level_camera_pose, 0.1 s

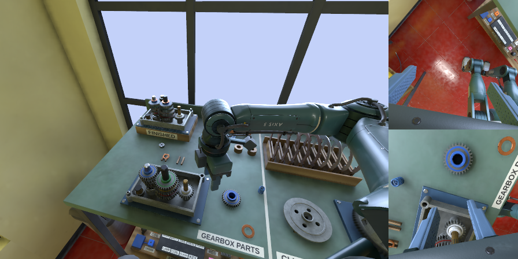R 48 397 286, 0 100 0, 28 0 -96, 43. L -445 226 60, 0 100 -1, 94 0 34, 110. Base. Head -20 38. Camera 496, 0 61 79, 100 0 0
R512599321500600500528500404043 L389557265500600499594500534110 B500500500 E500500

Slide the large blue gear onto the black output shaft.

R523606320500600500528500404043
